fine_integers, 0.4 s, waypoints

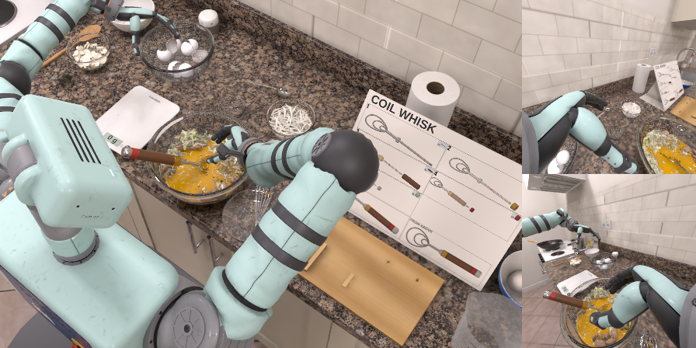R 371 68 256, -34 66 -67, 89 46 0, 45, tips 13 11 104, 17 68 105, 4 68 105. L 527 380 271, -23 -70 -68, -95 31 0, 81, tips 13 15 101, 17 -93 102, 4 -94 103. Base. Camera -139 -480 1197, 45 37 -81, 61 -79 -2
37122,6805,25614,-12260,-20231,-5532,4505,1313,1053,10441,1730,6792,10506,354,6844,10483,52742,38036,27060,14143,-19486,6157,8060,1264,1476,10109,1728,-9274,10217,351,-9369,10292,0,0,0

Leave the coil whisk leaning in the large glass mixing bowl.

37149,7068,25560,-12240,-20266,-5497,4477,1335,1104,10420,1730,6808,10508,346,6788,10493,52750,38307,26947,14136,-19474,6171,8060,1317,1405,10089,1732,-9271,10219,329,-9384,10287,-2,13,-2
